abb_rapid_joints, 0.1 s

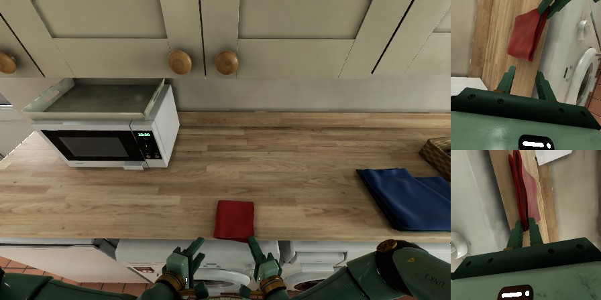R joints 37 23 -128 87 -24 -103 76, 313 -88 923, 93 30 -22, 23 0 97, 14. L joints 29 41 -104 118 -22 -75 40, 276 76 977, 75 -38 -53, -58 0 -82, 43. Torso joints 544. Base. Head 0 46. Camera 99 0 1583, 70 0 -72, 0 -100 0
T_ROB_R: MoveAbsJ [37.3,22.8,-128.0,87.4,-24.1,-102.9,76.0], vmax, fine, tool0;
T_ROB_R: g_MoveTo 14.1;
T_ROB_L: MoveAbsJ [28.5,40.7,-104.5,117.9,-22.1,-75.3,40.0], vmax, fine, tool0;
T_ROB_L: g_MoveTo 42.8;
Set_torso [543.8];
Set_base [0.0,0.0,0.0];
Set_head [0.1,45.8];

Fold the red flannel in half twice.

T_ROB_R: MoveAbsJ [36.6,22.7,-127.8,87.1,-24.8,-103.9,76.2], vmax, fine, tool0;
T_ROB_R: g_MoveTo 13.8;
Set_base [0.1,0.0,0.0];
